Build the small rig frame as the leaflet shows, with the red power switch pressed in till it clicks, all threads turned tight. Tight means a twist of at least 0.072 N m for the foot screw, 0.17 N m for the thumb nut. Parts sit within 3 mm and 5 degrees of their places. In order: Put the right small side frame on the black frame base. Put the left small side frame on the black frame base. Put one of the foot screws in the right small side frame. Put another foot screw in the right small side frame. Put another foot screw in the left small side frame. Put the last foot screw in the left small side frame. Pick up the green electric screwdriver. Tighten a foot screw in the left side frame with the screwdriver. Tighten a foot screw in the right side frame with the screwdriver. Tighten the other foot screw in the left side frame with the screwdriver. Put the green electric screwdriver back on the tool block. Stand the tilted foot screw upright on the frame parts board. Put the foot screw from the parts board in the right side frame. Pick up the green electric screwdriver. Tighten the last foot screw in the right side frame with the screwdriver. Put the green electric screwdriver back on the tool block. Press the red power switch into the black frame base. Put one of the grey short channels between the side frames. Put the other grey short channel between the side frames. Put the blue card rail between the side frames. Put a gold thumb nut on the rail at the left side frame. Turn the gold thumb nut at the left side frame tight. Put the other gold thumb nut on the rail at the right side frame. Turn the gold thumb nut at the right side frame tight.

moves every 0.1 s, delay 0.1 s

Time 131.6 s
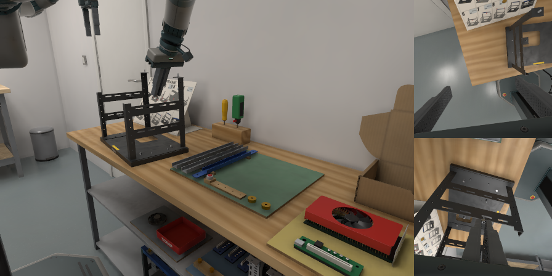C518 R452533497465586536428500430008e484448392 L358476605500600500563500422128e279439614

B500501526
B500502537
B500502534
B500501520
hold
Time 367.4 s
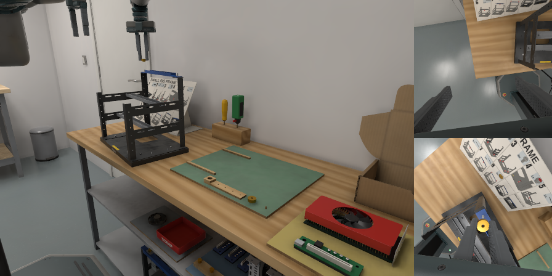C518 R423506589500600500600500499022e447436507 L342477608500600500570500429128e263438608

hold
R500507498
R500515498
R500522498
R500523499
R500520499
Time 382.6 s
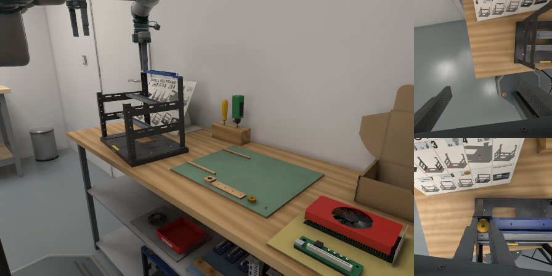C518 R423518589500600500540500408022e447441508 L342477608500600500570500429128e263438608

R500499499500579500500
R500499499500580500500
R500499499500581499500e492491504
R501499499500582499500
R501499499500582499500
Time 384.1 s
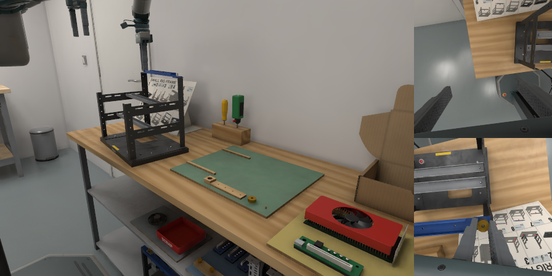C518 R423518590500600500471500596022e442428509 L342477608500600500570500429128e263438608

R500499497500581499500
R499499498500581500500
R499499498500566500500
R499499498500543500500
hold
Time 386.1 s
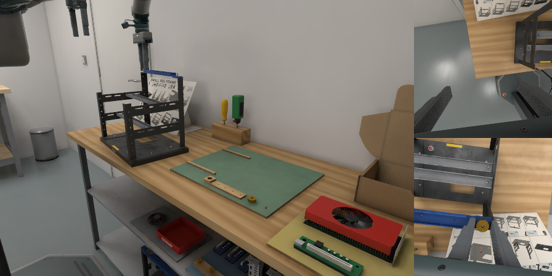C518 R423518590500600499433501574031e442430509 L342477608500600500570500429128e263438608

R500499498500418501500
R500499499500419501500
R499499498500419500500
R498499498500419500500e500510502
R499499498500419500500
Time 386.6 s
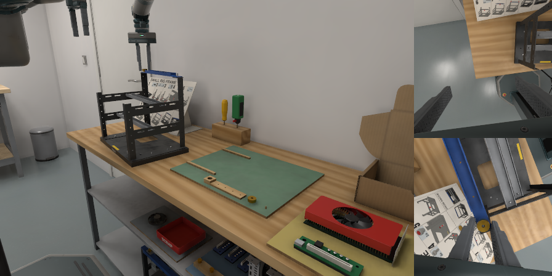C518 R423518590500600499403500474031e445436508 L342477608500600500570500429128e263438608

R499499497500420500500
R500499498500421501500
R500499497500422501500
R501499497500422500500
R500499497500422500500
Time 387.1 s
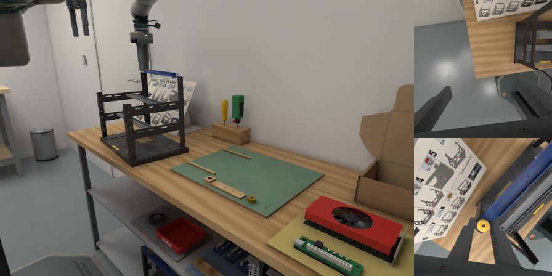C518 R423518590500600500487500401031e447440508 L342477608500600500570500429128e263438608

R500499498500422500500
R499499498500422500500
R500499498500423500500
R500499498500423500500
R501499497500423500500
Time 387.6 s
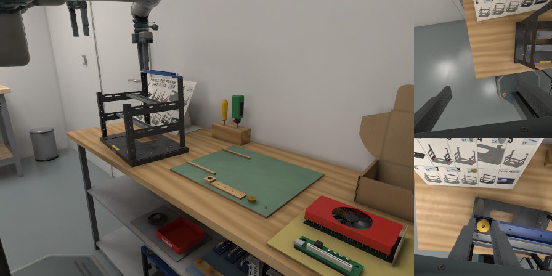C518 R423518589500600500579500439031e448443508 L342477608500600500570500429128e263438608

R501499497500435500500e498505503
R500499498500457500500
R500499498500478500500
hold
hold
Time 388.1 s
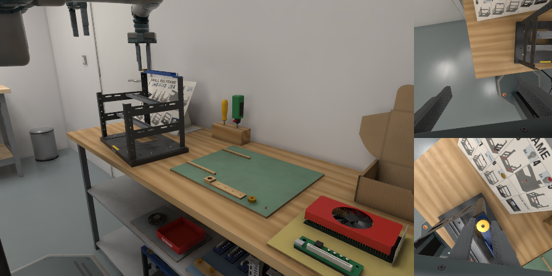C518 R423518589500600500600500502031e448444507 L342477608500600500570500429128e263438608

hold
hold
R500499498500523500469
R499499498500547500500
R499499499500566500500
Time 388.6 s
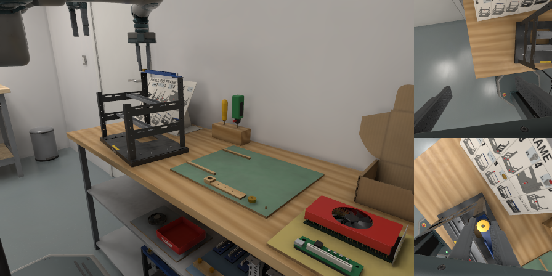C518 R423518589500600500600500500023e448444507 L342477608500600500570500429128e263438608

R499499499500574500500
R499499499500576499500
R500499499500577499500e494493503
R500499499500577499500
R500499499500578500500
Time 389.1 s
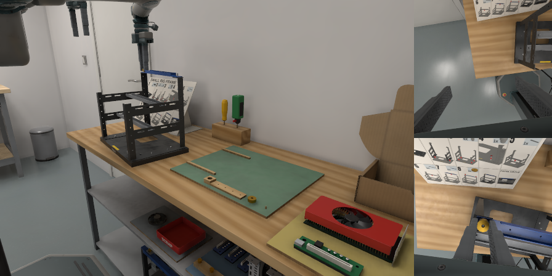C518 R423518589500600500550500413022e447441508 L342477608500600500570500429128e263438608

R500499499500578499500
R500499499500578500500
R500499499500578500500
R501499499500579500500e494491502
R501499499500580499500
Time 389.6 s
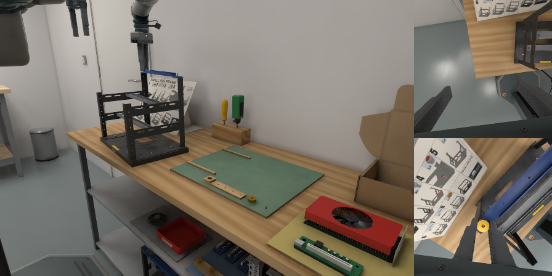C518 R423518590500600500450500414022e446438508 L342477608500600500570500429128e263438608

R501499498500581499500
R501499498500582499500
R501499498500582499500
R501499498500581499500
R501499498500581499500
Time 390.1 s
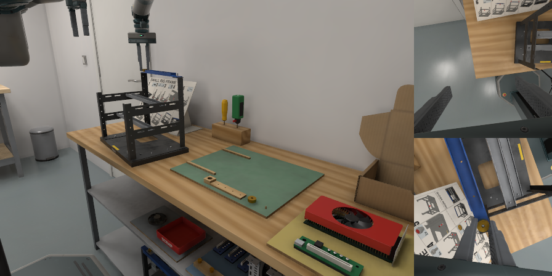C518 R423518590500600500400500494022e445435508 L342477608500600500570500429128e263438608

R500499498500581499500
R500499497500582499500e490488504
R500499497500582499500
R500499497500582499500
R500499497500581500500
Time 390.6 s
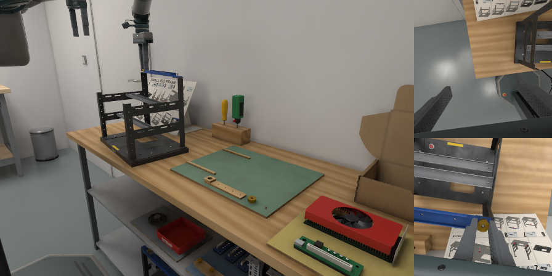C518 R423518590500600500459500591022e442429509 L342477608500600500570500429128e263438608

R500499497500581500500
R499499497500581500500e485487506
R499499497500582500500
R499499498500569500500
R499499498500545500500
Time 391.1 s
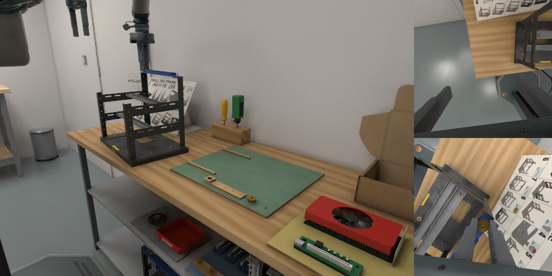C518 R423518589500600500562500579022e438422509 L342477608500600500570500429128e263438608

R500499498500523500500
hold
hold
hold
hold
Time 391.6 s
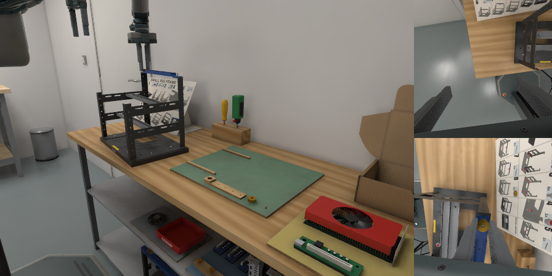C518 R423518589500600500582500558022e437421509 L342477608500600500570500429128e263438608

R500499498500476500510
R500499498500452500509
R500499499500433500500
R501499499500425500500
R501499499500422500500
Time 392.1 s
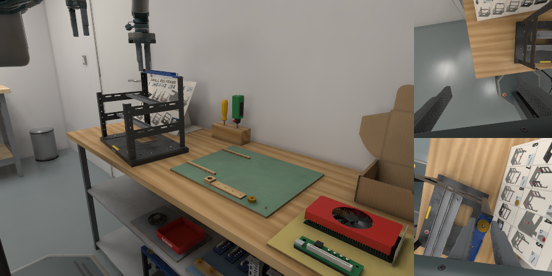C518 R423518589500600500555500584031e439423509 L342477608500600500570500429128e263438608

R501499499500421500500
R500499499500420500500
R499499499500420500500
R499499499500420500500
R500499498500421500500e503514502
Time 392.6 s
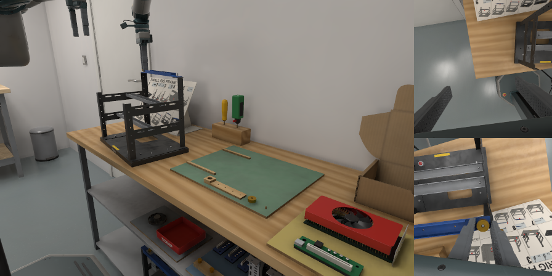C518 R423518590500600500454500589031e442430509 L342477608500600500570500429128e263438608

R500499498500421500500
R499499498500421500500
R499499498500420501500
R499500498500420501500
R499499498500420501500
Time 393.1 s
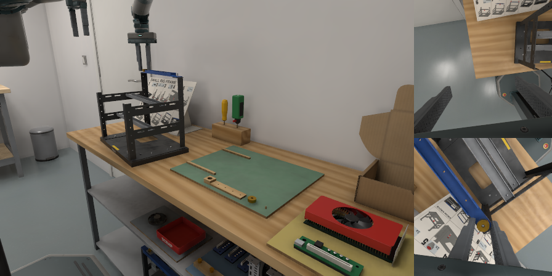C518 R423518590500600500400500502031e444435508 L342477608500600500570500429128e263438608

R499499498500421500500
R499499498500421500500
R499499498500421500500
R500499497500420500500e500509502
R500499497500424501500
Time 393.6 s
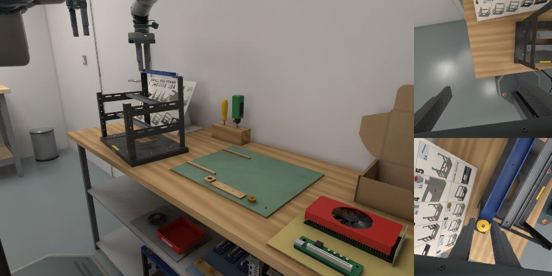C518 R423518590500600500450500413031e446439508 L342477608500600500570500429128e263438608

R500499498500444500500
R500499498
R500499498500486500500
hold
hold
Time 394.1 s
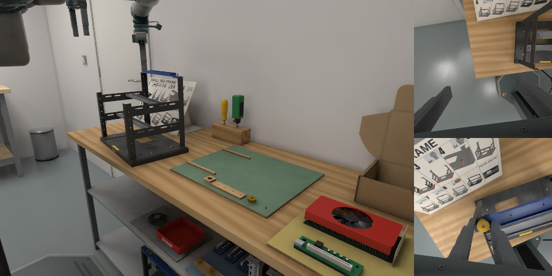C518 R423518590500600500517500402031e447441508 L342477608500600500570500429128e263438608

hold
hold
R500499498500523500469
R500499499500546500500
R500499499500565500500
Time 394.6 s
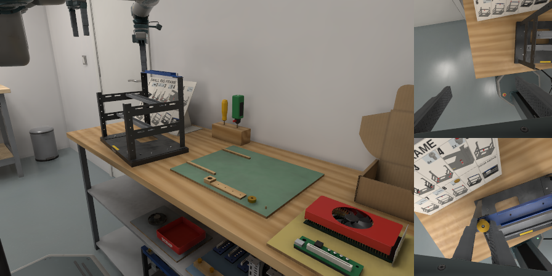C518 R423519589500600500501500400024e447441508 L342477608500600500570500429128e263438608

R500499499501572500500
R500499499500575500500e494493503
R500499499500576499500
R500499499500576499500
R501499499500576499500
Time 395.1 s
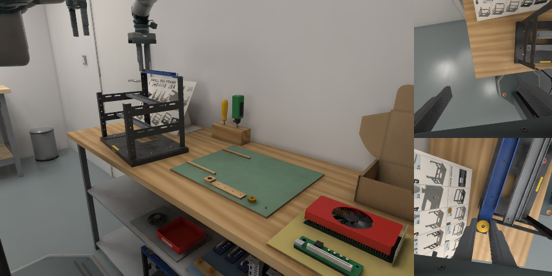C518 R423519590500600500423500436024e446438508 L342476608500600500570500429128e263438608

R501499498501576499500
R501499498501576499500
R501499498501576499500e493489503
R501499498500576499500
R501499498500576499500
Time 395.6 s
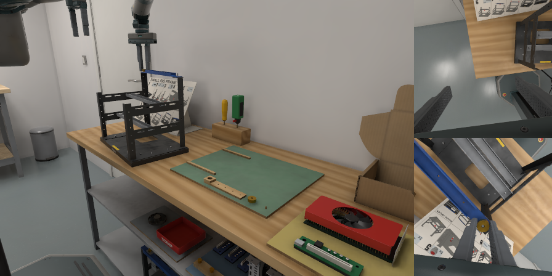C518 R423519590500600500405500532024e445434508 L342477608500600500570500429128e263438608

R500499498500576499500
R500499498500576499500
R500499498500573499500
R500498498500554500500
R500498498500532500500
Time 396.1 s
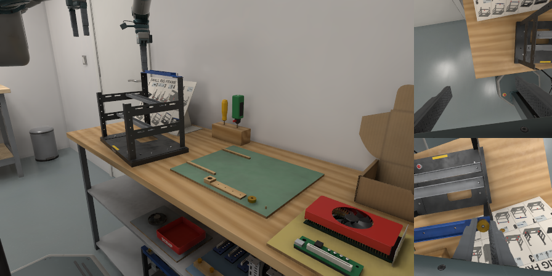C518 R423519590500600500477500597023e442429509 L342477608500600500570500429128e263438608

hold
hold
hold
hold
R500498498500519500500
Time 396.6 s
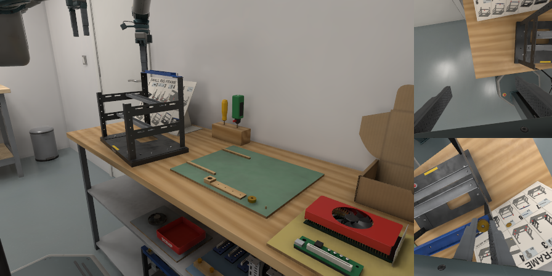C518 R423519590500600500495500600022e441428509 L342477608500600500570500429128e263438608

R500498498500534500500
R500498498500534500500
R500498498500523500500
hold
hold
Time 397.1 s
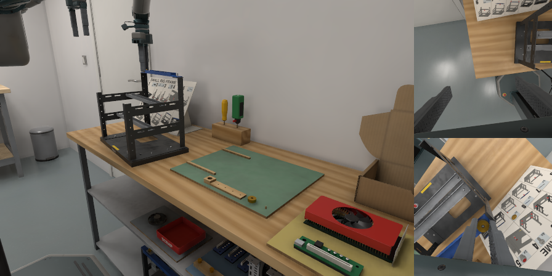C518 R423519589500600500526500597022e441427509 L342477608500600500570500429128e263438608

hold
hold
R500498498500501499514
hold
hold
R500499498500501500500
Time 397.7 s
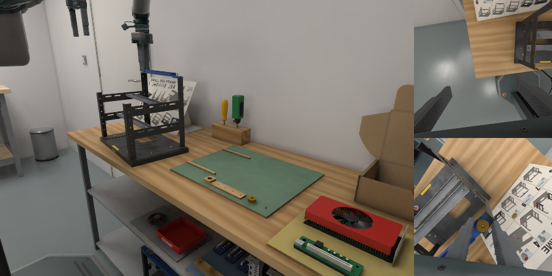C518 R423518590500600500527500596036e440426509 L342477608500600500570500429128e263438608

hold
R500500498
hold
hold
hold
